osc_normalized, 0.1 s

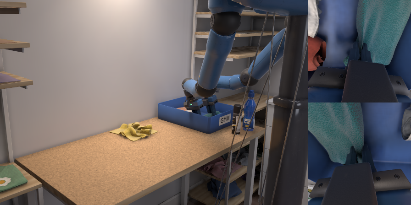R 565 -161 39, -16 -26 -95, 93 28 -23, 15. L 524 -21 39, -16 -26 -95, -93 -27 23, 8. Base. Camera -906 1083 615, 84 -47 -26, -49 -87 1

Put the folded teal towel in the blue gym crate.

[0.023, 0.015, -0.007, -0.005, 0.025, 0.000, 0.76, 0.018, 0.010, -0.007, -0.013, 0.019, -0.005, 0.87, 0.000, 0.000, 0.000]
